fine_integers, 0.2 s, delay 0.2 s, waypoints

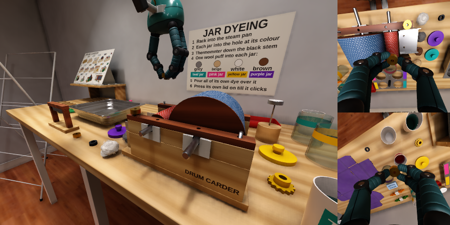R 460 -206 1090, 3 1 -100, 42 91 2, 14, tips 0 -16 146, 12 16 146, -12 14 146. L 458 208 1090, 2 -1 -100, 15 99 -1, 13, tips 0 15 145, 12 -15 146, -12 -15 147. Base. Head 30 17. Camera 189 46 1083, 83 47 -30, 50 -87 0
46022,-20608,108996,6640,30470,266,1377,0,-1589,14551,1151,1630,14552,-1152,1365,14559,45832,20835,108957,2325,31167,-196,1269,0,1474,14506,1152,-1535,14584,-1151,-1474,14651,0,0,0,5196,3004

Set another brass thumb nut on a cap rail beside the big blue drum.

46022,-20615,109009,6860,30428,188,0,0,-150,13940,1152,229,13998,-1152,502,14259,45815,20816,108881,2207,31166,-224,0,0,-471,13598,1151,-78,13979,-1152,105,13972,-1442,-1933,-69,5142,3004
